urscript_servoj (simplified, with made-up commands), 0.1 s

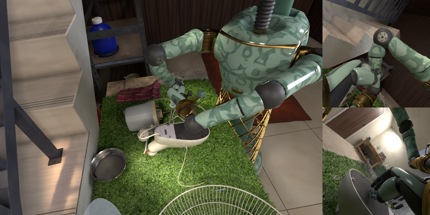R joints 102 18 -12 131 -71 83 -37, 288 -113 100, 36 36 -86, 37 79 48, 6, tips 13 31 103, 18 50 105, 4 50 105. L joints 97 -15 47 57 43 -71 -40, 255 -179 288, -96 -26 -11, -25 96 -8, 0, tips 30 -57 88, 15 -31 53, 4 -31 50. Torso joints 479. Camera 730 144 740, -52 -48 -71, -60 79 -10
right: servoj([1.7721, 0.3155, -0.2060, 2.2825, -1.2361, 1.4492, -0.6420])
right: rq_move(237)
right: set_thumb([0.013, 0.031, 0.103])
right: set_index([0.018, 0.050, 0.105])
right: set_middle([0.004, 0.050, 0.105])
left: servoj([1.6847, -0.2594, 0.8259, 0.9883, 0.7495, -1.2328, -0.6993])
left: rq_move(255)
left: set_thumb([0.030, -0.057, 0.088])
left: set_index([0.015, -0.031, 0.053])
left: set_middle([0.004, -0.031, 0.050])
set_torso([0.479])

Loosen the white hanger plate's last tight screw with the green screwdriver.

right: servoj([1.7529, 0.3157, -0.1990, 2.2601, -1.2299, 1.4430, -0.6389])
right: rq_move(165)
right: set_thumb([0.012, 0.009, 0.107])
right: set_index([0.018, 0.049, 0.105])
left: servoj([1.6975, -0.2542, 0.8311, 1.0011, 0.7523, -1.2280, -0.6977])
left: set_thumb([0.028, -0.061, 0.085])
left: set_index([0.016, -0.034, 0.049])
left: set_middle([0.005, -0.034, 0.047])
